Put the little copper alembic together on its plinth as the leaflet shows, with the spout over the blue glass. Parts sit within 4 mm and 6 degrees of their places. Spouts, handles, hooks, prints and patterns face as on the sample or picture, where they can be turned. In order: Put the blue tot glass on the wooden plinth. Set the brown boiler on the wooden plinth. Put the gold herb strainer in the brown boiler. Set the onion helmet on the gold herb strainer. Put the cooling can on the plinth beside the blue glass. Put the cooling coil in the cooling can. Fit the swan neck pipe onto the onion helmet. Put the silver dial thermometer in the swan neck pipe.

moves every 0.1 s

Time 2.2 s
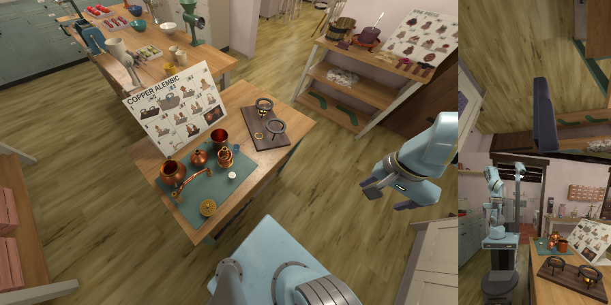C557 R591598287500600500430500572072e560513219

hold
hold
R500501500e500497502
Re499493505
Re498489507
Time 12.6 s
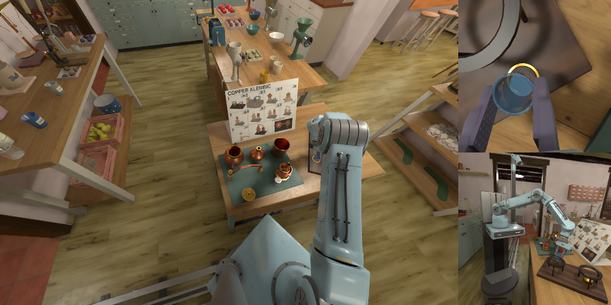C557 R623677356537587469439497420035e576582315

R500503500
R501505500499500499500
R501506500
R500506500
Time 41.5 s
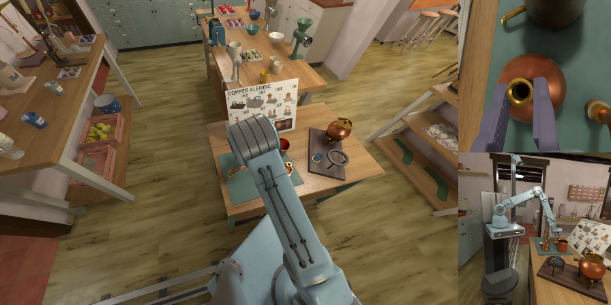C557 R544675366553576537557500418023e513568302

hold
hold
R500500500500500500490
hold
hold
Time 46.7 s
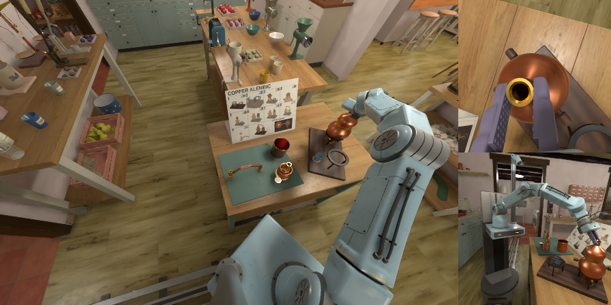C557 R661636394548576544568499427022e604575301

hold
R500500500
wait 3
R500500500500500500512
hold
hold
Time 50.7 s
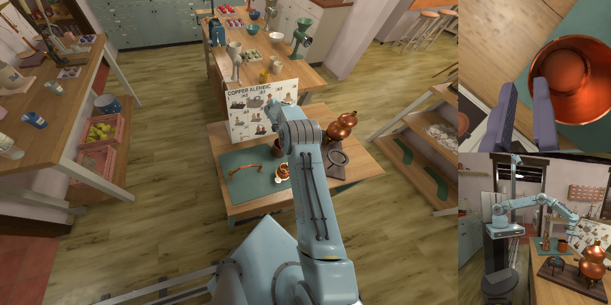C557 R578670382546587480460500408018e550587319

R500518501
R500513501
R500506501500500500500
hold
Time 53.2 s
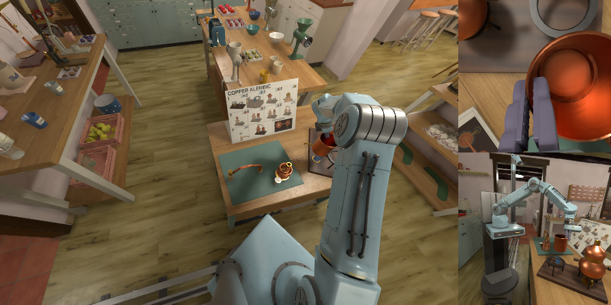C557 R626648369550587496491500400005e576562306

R553494486499490500500
R547500487500491500500
R532507492500494500500
R517510495500497500500
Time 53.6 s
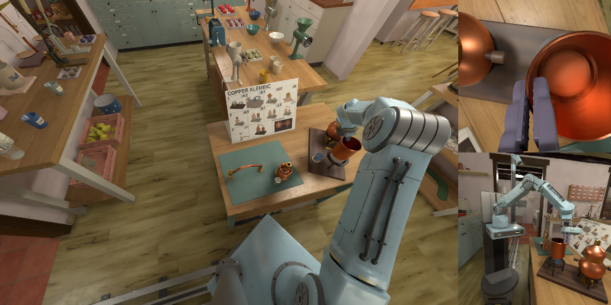C557 R646648364550587502505500400005e588562301

R505508499
hold
hold
hold
hold
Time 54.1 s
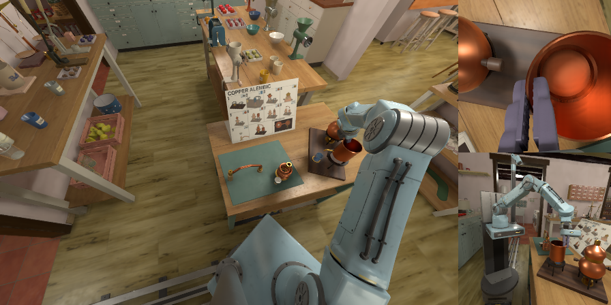C558 R647650364550587503505500400005e590563301

R500499499499499500500
R499501499
R499503499499499499500
R499505500500498499500
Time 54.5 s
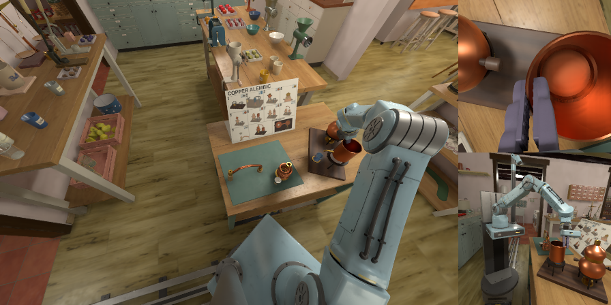C558 R647652364551586503507499400005e589563302

R499505500
R499505499499499500500
R499505499499499500500
R499505500
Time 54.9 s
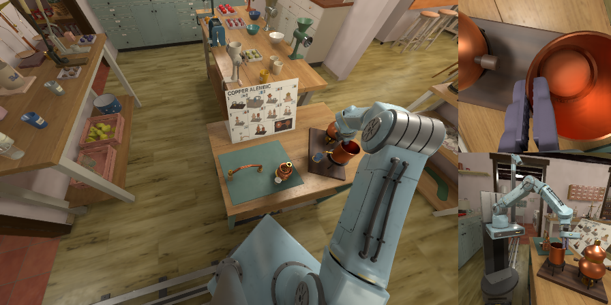C558 R647654364550586504509500400005e590564302

R500504499
R500504500
R500504500
R500503500
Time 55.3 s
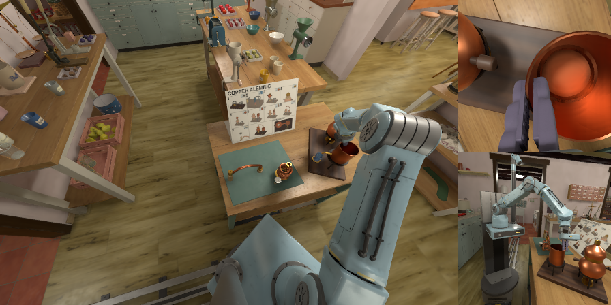C558 R647656364550586504509499400005e590565303

hold
hold
R500501500500500500511
hold
hold
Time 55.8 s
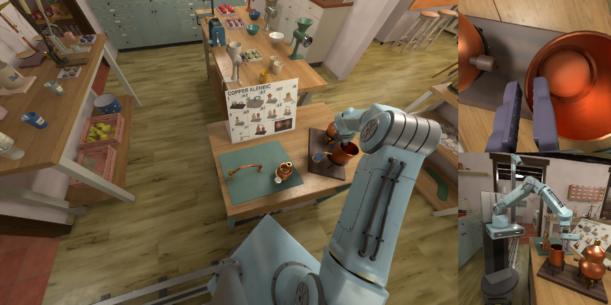C557 R647656364550586504509500400017e590565303

hold
R500497499
R500489498
R497479497500502500500
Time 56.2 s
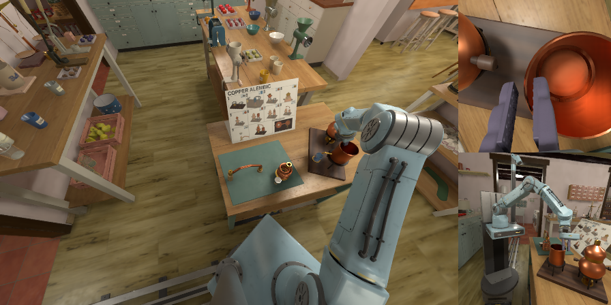C558 R647654363550586504509500400017e590564302

R491470495500506500500
R478471492500513500504
R462483486500523500500
R450496482500530500507
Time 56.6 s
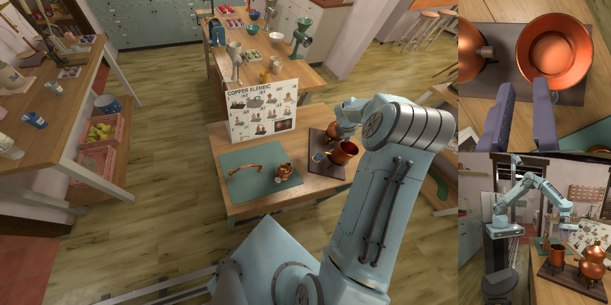C557 R638644360550586495489500401021e582557300

R446503481499533500500
R446506480499533500503
R446509480499533500500
R445510481500533500503
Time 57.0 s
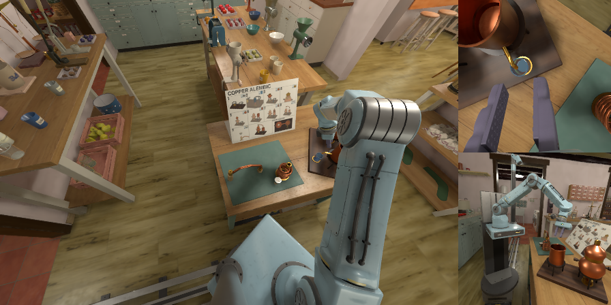C557 R615646351542586472444500417027e569555303

R444511481500534500500
R444512481499534500503
R444513481499533500500
R446513482499532500503
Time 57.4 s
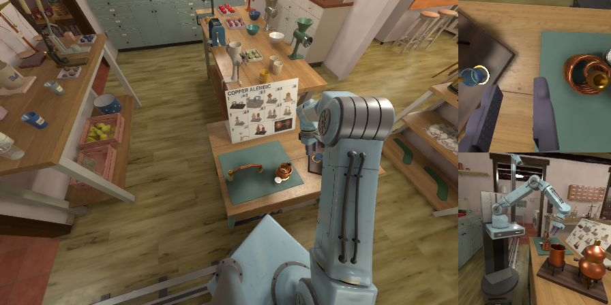C557 R590651343524587456411501454033e560556305

R448514484500530500500
R457514487500525501500
R471513491499518501500
R484510495499510500500e493504503
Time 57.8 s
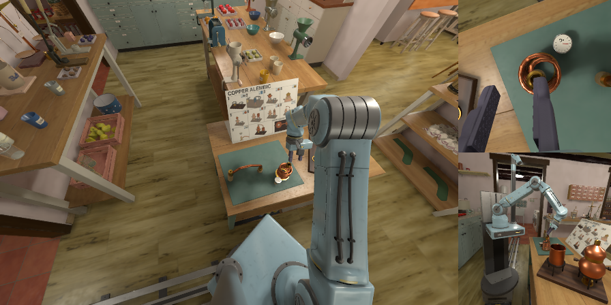C557 R572656338506587450401500489036e555557305

R493506498500504500500e494502502
hold
hold
hold
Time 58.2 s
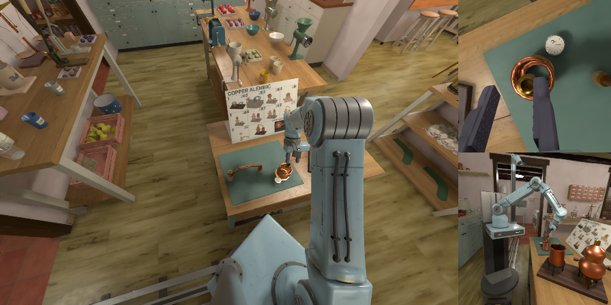C557 R571658337504587450400500492036e553557306

R500507500
R501516500500501500500
R501522501
R501522501
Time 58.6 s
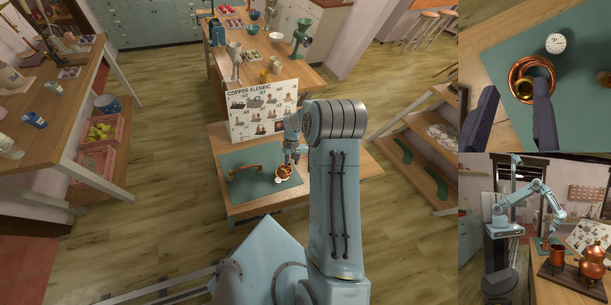C557 R571664337504587450400500493036e554561308

R500517500
R501512500
R501507500
hold
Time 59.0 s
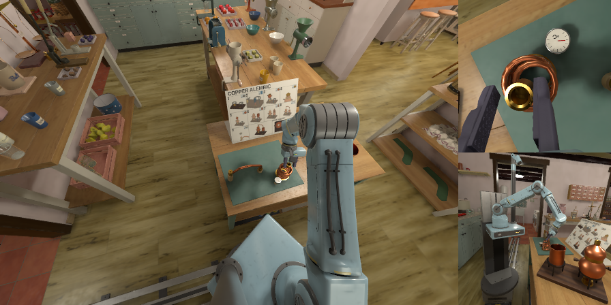C557 R571669338504587450400500493036e555565310

hold
R500500500500500500481
hold
hold
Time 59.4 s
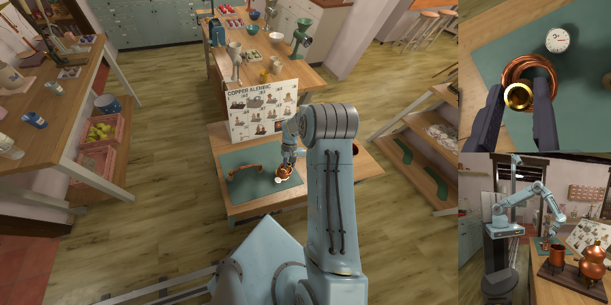C557 R571669338504587450400500493023e555565310

hold
hold
hold
R500499500500500500490
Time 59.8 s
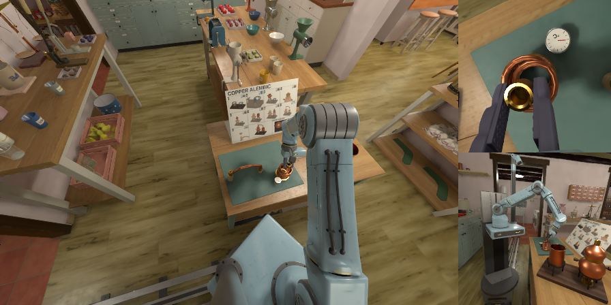C557 R571669338504587450400500493023e555565310

hold
hold
hold
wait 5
R500489500
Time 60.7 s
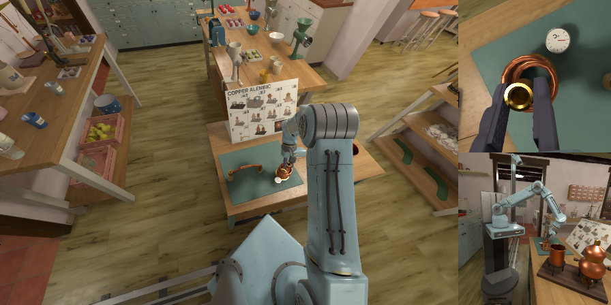C558 R571669338504587450400500493023e555565310

R501477500
R506462501500498500500
R511450502500497500500
R520445504500495500500
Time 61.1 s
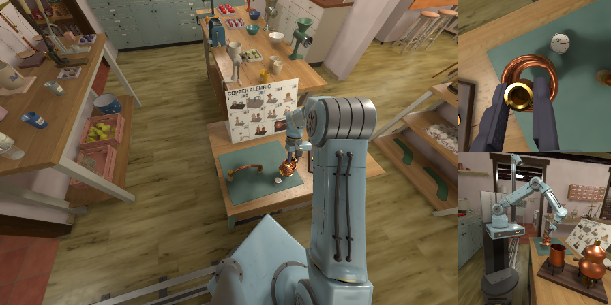C558 R573655338505587450400500491023e555556305

R529446506500492500500
R538453508500490500500
R546458509500488500500
R552465510500486500500
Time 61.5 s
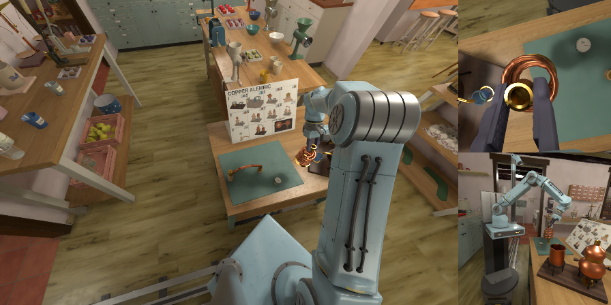C557 R589634341512586451403500476023e562549299

R555472511500485500500
R558478511500485500500e520507502
R560481511500484500500
R560484512500484500500
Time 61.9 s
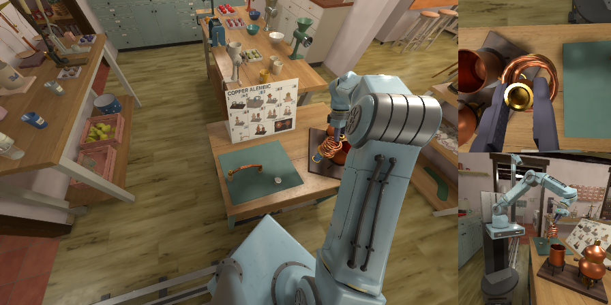C558 R614623345522586455411499455023e571551299

R560487512500484499500
R558493512501484499500
R552499511501485500500
R537507507500490500500
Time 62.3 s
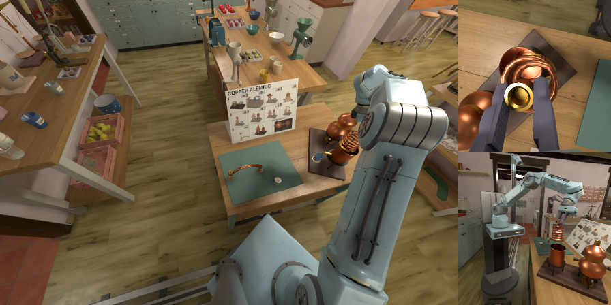C557 R639620350532586461424500436023e583558301

R520512504500495500500
R506508503
hold
hold
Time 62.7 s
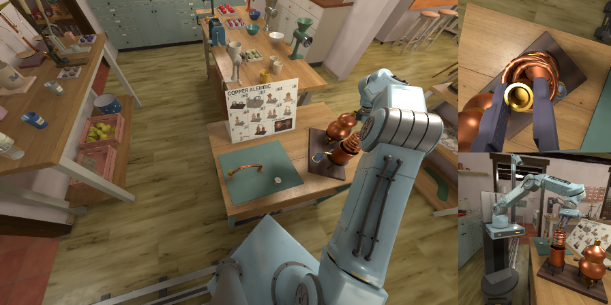C558 R645623351534586463426499432023e586562302

R499500500
hold
R500503500500499499500
R500507500
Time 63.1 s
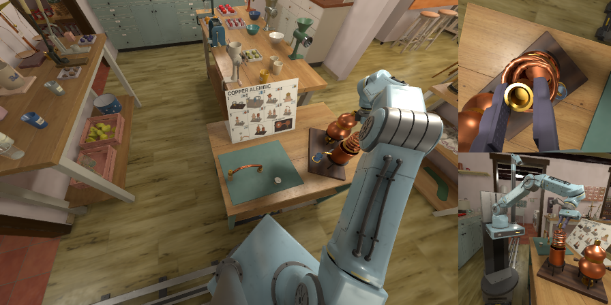C557 R645624351535586463427500432023e586562302

R499509500
R499509500
R499511500
R500513500
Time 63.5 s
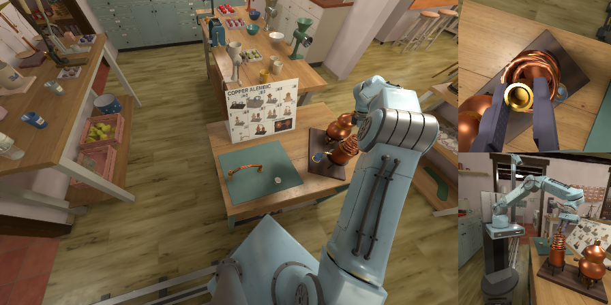C557 R644630351535586463427500432023e586563303

R500519500
R500524499
R500527499
R500526500
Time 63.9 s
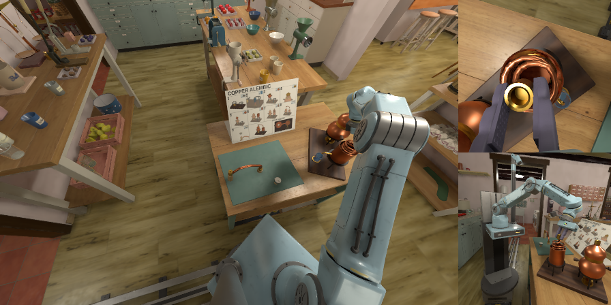C557 R645640351535586463427500431023e587567305

R499522500
R499516500
R500510500
R500506500
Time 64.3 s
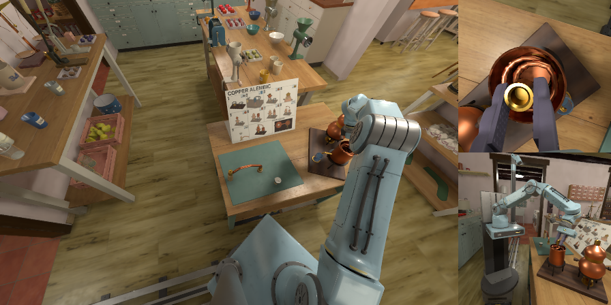C558 R645647351535586463427500431023e588570306

R500504500
R500504500
hold
hold
R500499500
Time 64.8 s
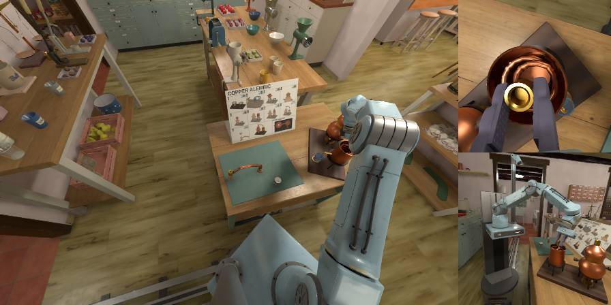C557 R645648351535586463427500431023e589571307

hold
hold
hold
R500500500500500500512
hold
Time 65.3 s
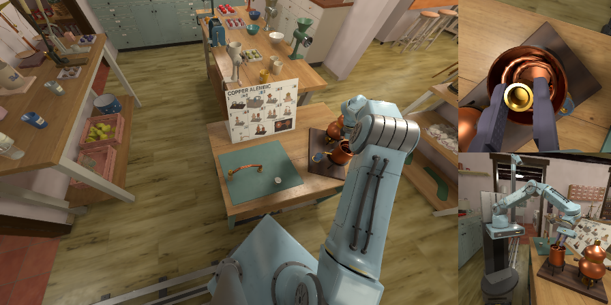C557 R645648351535586463427500431029e589571307

hold
hold
R500498500
R499491499
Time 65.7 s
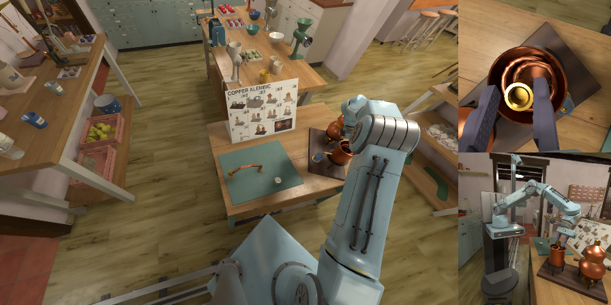C558 R645647351535586463427500431035e588571306

R497480498500501500500
R492466497500503500500
R481462497500508500500
R460473495500518500500
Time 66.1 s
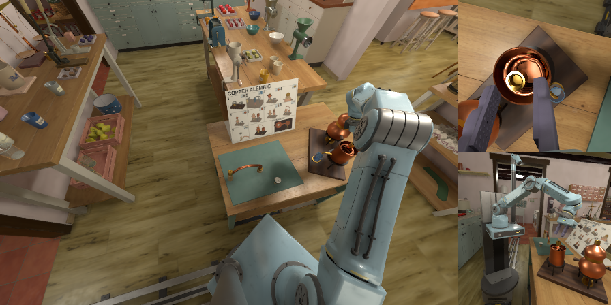C557 R638634350531586461421501439035e585564304

R444488493500526500497
R437500492499529500500
R436508492499530500500
R436513493499530501500
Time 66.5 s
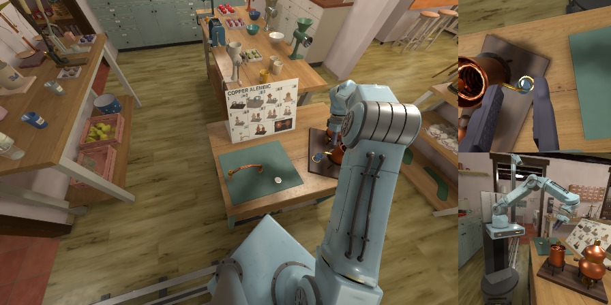C558 R612634347512586451403501477032e575559304

R436515492500529501500
R437515492500529500500
R436515493499530500497
R436515494499530501500
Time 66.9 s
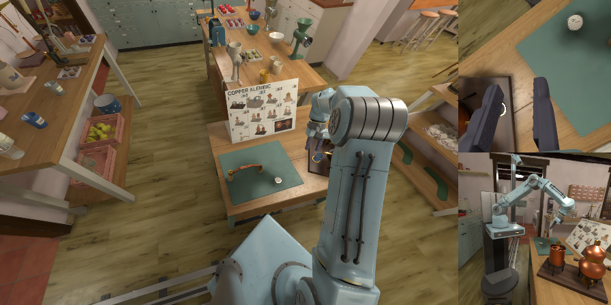C557 R584641344490586451402501521030e566555304

R437515494500529501496
R436515494500529500500e472492497
R436515495500530500500e469493496
R437515495500530500500
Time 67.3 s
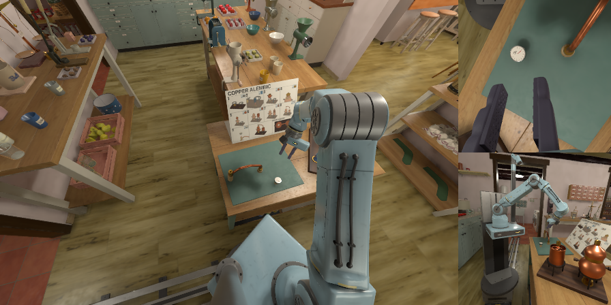C557 R557647341470586460420500560028e554552302

R439514495500529500500
R439514496500529500500
R440516496500528500497
R445517496500526500500
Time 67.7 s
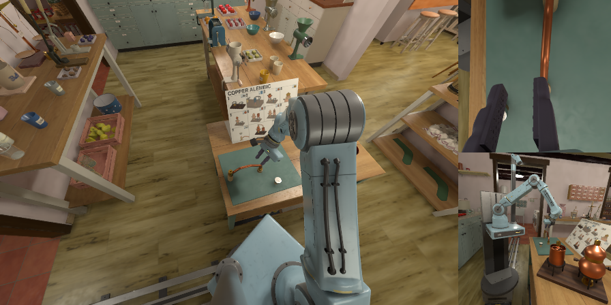C557 R531654340456587476452501588026e541550299

R454517497500522500500
R468515498500515500500
R482512498500509500500
R494506499
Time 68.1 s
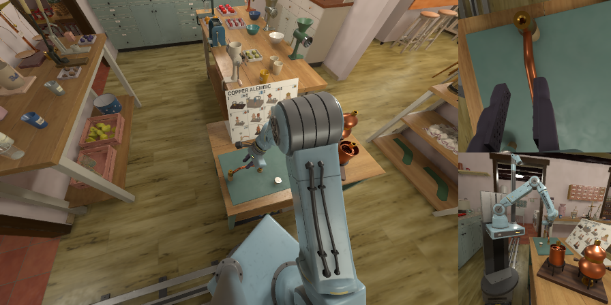C557 R519659339452587485471501596025e533550298

R499502500
hold
R500500500
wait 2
R500501500
hold
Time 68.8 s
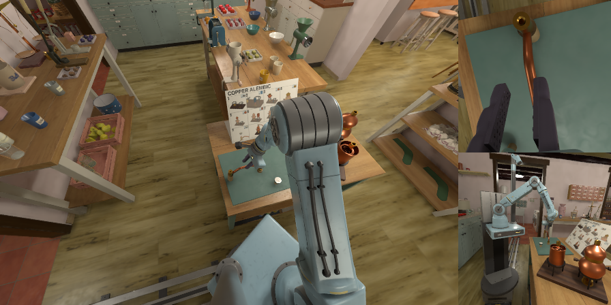C557 R518660339452587485471501596025e533551298

hold
hold
R500507500e496505503
R500515500501500500500
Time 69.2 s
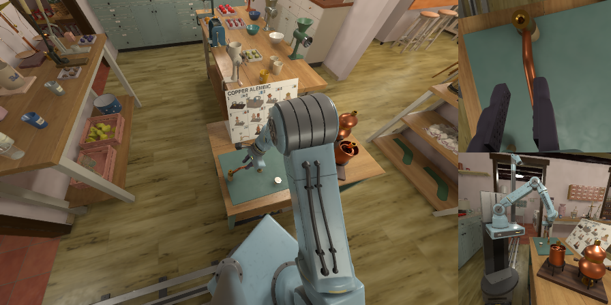C557 R518662339452587485471500596025e532552299

R499520500
R500521500
R500518500
R501512499
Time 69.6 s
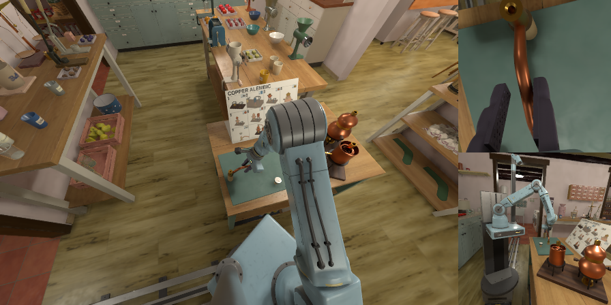C558 R518670339452587486471500596025e532557303

R501506499
hold
hold
R500500500500501500481
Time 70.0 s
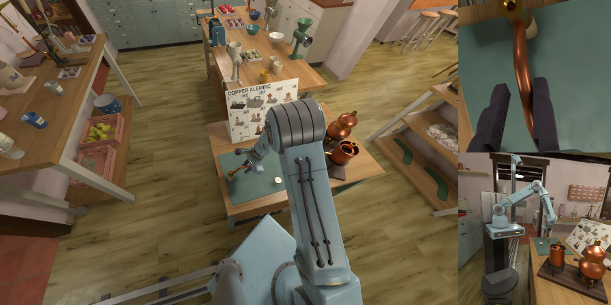C557 R518671339452587486471500596025e532558304

hold
R500500500500500500500
hold
hold
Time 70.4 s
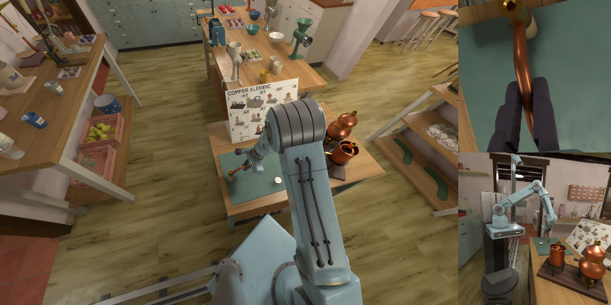C557 R518671339452587486472500596012e532558304

hold
hold
hold
R500490500
R502479501500501500500
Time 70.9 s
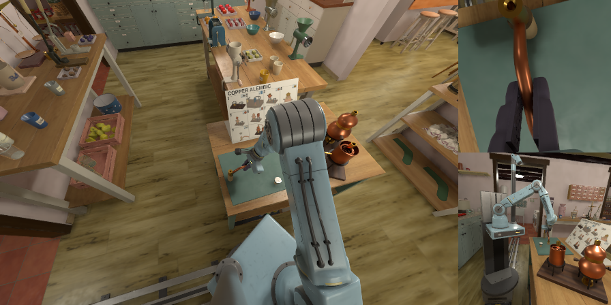C558 R518670339452587486472500596011e532557303

R514468505500507500500
R528463509500513500500
R542463514500519500500
R549467516500523500500
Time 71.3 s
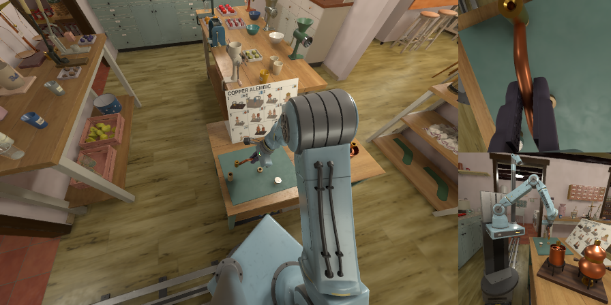C557 R529655342450587495489500599011e538547297

R554472518500525500500e520486491
R555474518500525500500e518490493
R556475518500526500500e518492494
R556477518500526500500
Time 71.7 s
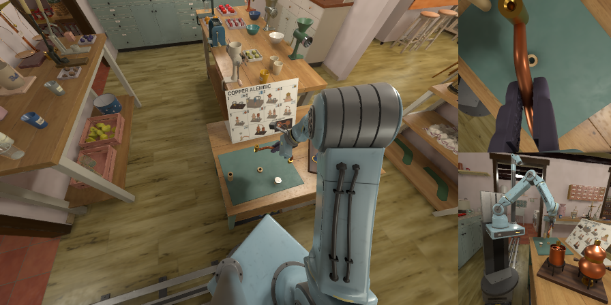C557 R553644350452587514527500596011e547542293

R557478518501526500500
R558479518501526499500
R559479518500526499500
R558480518500526500500
